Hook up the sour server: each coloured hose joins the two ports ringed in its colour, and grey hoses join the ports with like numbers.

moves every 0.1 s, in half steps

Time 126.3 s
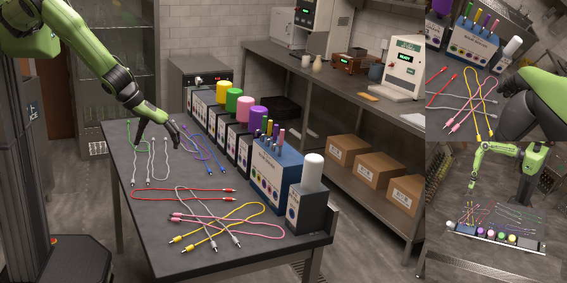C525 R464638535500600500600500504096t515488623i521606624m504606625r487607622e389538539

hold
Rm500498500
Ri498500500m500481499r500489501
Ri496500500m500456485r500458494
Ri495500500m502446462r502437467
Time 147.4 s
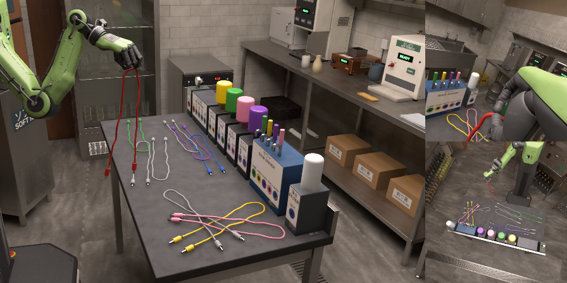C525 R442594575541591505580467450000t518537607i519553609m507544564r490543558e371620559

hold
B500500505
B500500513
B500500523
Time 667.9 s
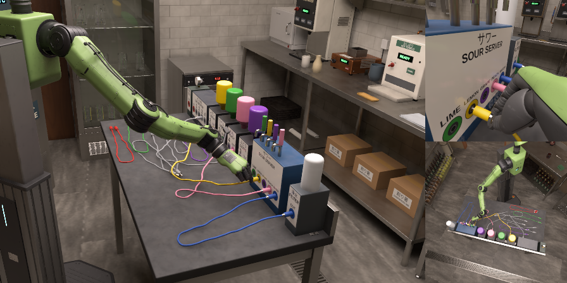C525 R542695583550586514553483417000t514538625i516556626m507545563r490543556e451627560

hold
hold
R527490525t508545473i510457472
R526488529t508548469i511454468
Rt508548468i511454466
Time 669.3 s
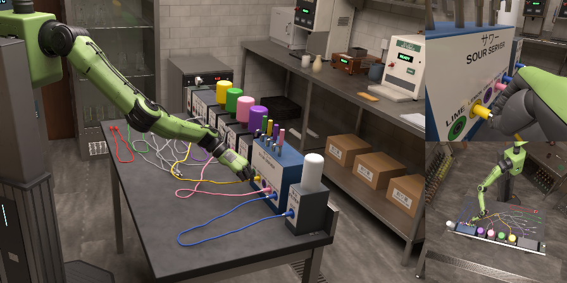C525 R542695584550585516554483418000t514538624i516558625m507545565r490542559e451626559

R494498498498498499500t501483500i499513500r500498507
R488492492t500487501i499513501m500500502
R482474491496502495500t500496500i500504500m500500502
R478454493494504491500i500499500
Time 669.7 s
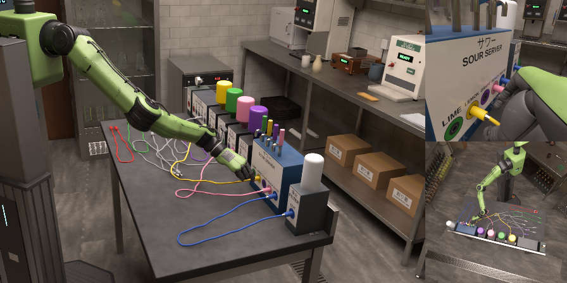C525 R540692583552584514554481418020t515523624i515572625m507544570r490540566e452623555

R468442508493504488500m499500502
R455438525493504488500t500501500m499500502
R445442547496502492500m500500502
R443450565501502496500m500500502
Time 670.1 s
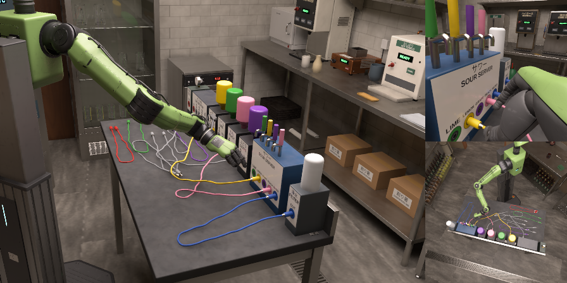C525 R531680588559580509550473418018t515524624i515570625m506544573r490540566e454615550

R447456573507504500500
R448462576509504504500
R449464577511502505500
R449462574511500505500
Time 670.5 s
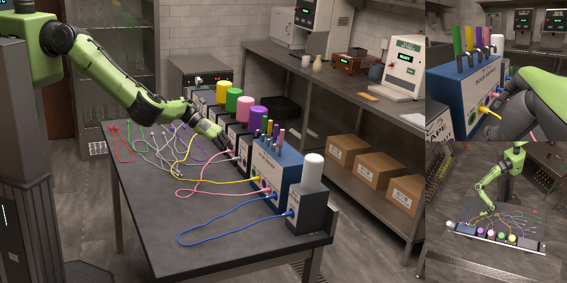C525 R520671604559580513548478415018t515524624i515570625m506544574r490540566e453619554

R451460571513500506500
R451460566512500508500
R458464556510500507500
R467470546508500506500
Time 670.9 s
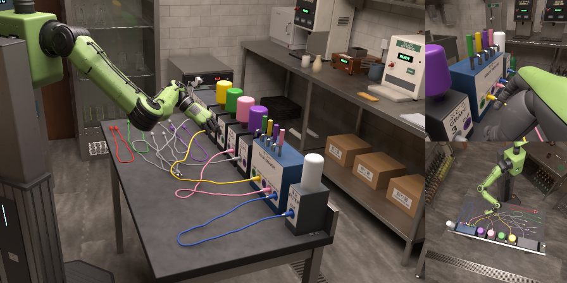C525 R509662619555581519549488414018t515524624i515570625m506544574r490540566e452626560

R482484527507498504500
R493494510
hold
R501500498500500500500
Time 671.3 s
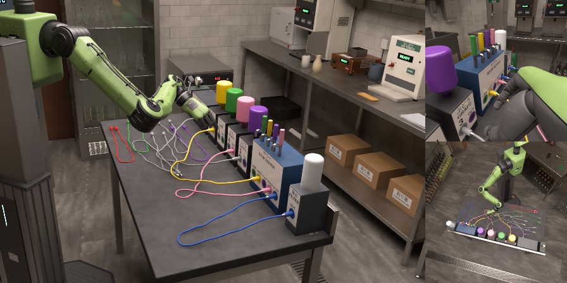C525 R507660622553582522549491414018t515524624i515570625m506544574r490540566e452628563

hold
R500500500
Rt500499501i500501501
Rt499491502i499510502
Rt499479502i499523501
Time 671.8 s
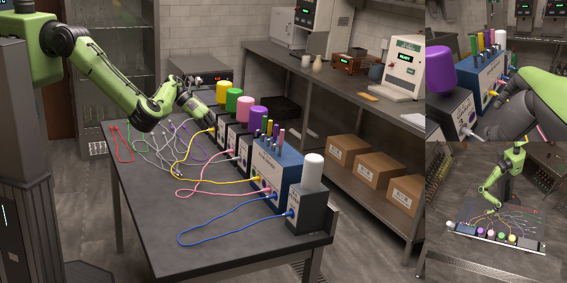C525 R507660622554582522549491414022t515521625i515573627m506544574r490540566e452628563

Rt500470499i500530498
Rt501473497i501524496
hold
hold
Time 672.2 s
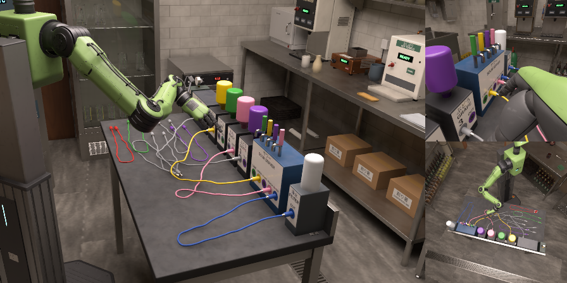C525 R507660622554582522549491414068t515490624i515602625m506544574r490540566e452628563

hold
hold
hold
Rt500505501i500499500
Rt500515501i500491500
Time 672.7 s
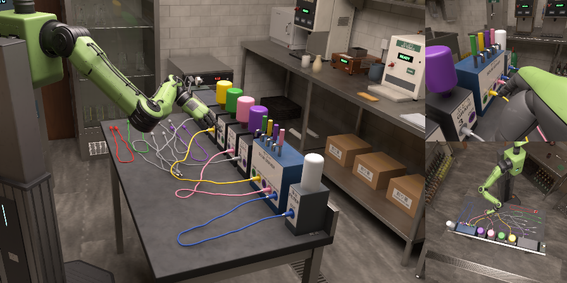C525 R507660622554582522549491414065t515491624i515599626m506544574r490540566e452628563

Rt500516500i500490500
Rt500513495i500492498
Rt500511489i500491488
Rt500511484i500488482
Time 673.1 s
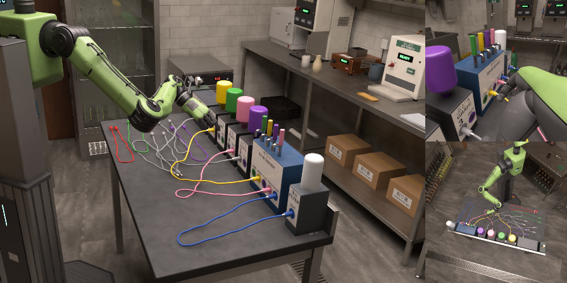C525 R507660622554582522549491414038t516511616i515583619m506544574r490540566e452628563

Rt501510487i501490485
Rt501512493i501491493
Rt501509498i501490499
Rt501511499i501488500
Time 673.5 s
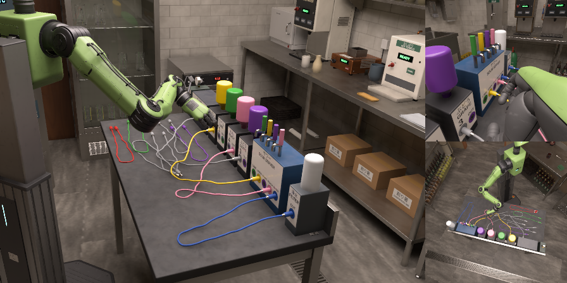C525 R507660622554582522549491414018t517524607i517570608m506544574r490540566e452628563

Ri501495500
Ri501495500
Rt500501500i500499499
Rt500500498i501491496m500500499r500501499
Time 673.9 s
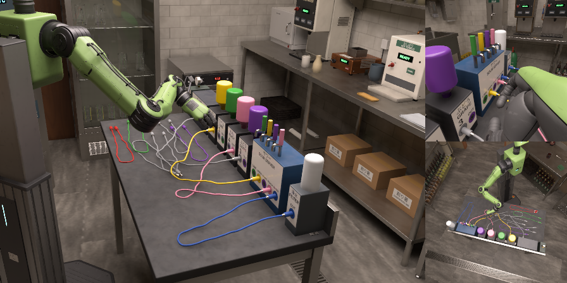C525 R507660622554582522549491414009t517530606i518564607m506544574r490540566e452628563

Rt500499500i500499500m500500501r500501500
Rt501505498i501494498m500500499r500500499
Rt500499501i499503502m500500501r500500501
Rt500500501
